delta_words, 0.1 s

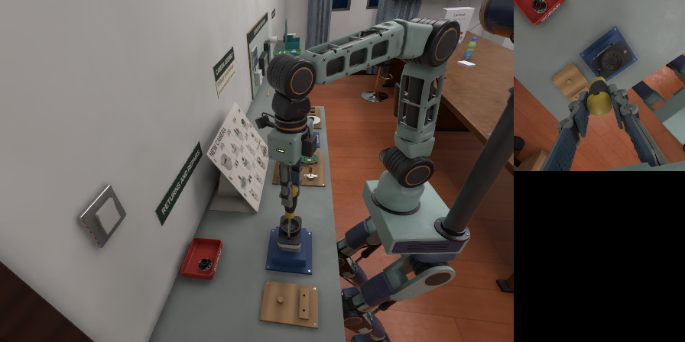R 51 434 465, 1 100 0, 51 0 86, 31. Base. Camera 731, -4 61 79, 100 7 0

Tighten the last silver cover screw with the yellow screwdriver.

R right 1 down 5 away 1 ccw 6 close 31 B500500500
